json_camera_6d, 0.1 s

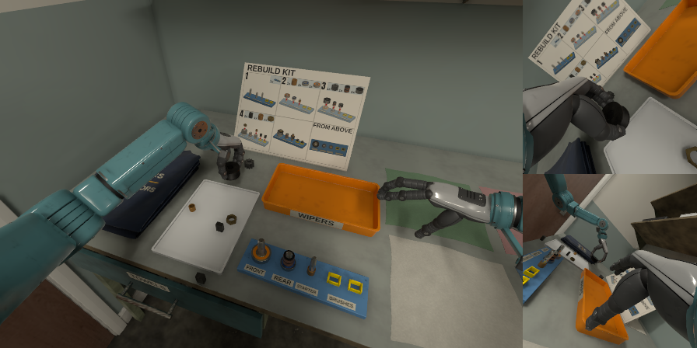R 295 84 520, -49 41 77, -69 -72 -5, 96, tips 15 -12 123, 21 106 124, 4 106 125. L -85 -15 704, 0 75 66, -49 58 -65, 45, tips 15 -15 124, 21 -75 125, 4 -76 125. Base. Head 20 41. Camera 545, 0 -75 -66
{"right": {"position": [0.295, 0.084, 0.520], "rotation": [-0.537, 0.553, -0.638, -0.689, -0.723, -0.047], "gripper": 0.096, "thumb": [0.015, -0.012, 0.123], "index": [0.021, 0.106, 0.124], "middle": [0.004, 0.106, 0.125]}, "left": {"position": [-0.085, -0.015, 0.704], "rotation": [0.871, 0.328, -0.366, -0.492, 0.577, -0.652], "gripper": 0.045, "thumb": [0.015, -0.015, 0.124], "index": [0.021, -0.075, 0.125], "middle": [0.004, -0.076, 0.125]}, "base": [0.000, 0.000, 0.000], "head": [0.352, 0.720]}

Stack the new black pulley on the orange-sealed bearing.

{"right": {"position": [0.295, 0.084, 0.520], "rotation": [-0.537, 0.553, -0.637, -0.689, -0.723, -0.047], "gripper": 0.096, "thumb": [0.015, -0.012, 0.123], "index": [0.021, 0.106, 0.124], "middle": [0.004, 0.106, 0.125]}, "left": {"position": [-0.071, 0.005, 0.672], "rotation": [0.844, 0.354, -0.403, -0.536, 0.554, -0.637], "gripper": 0.030, "thumb": [0.017, -0.049, 0.115], "index": [0.020, -0.054, 0.119], "middle": [0.005, -0.062, 0.121]}, "base": [0.000, 0.000, 0.000], "head": [0.352, 0.720]}
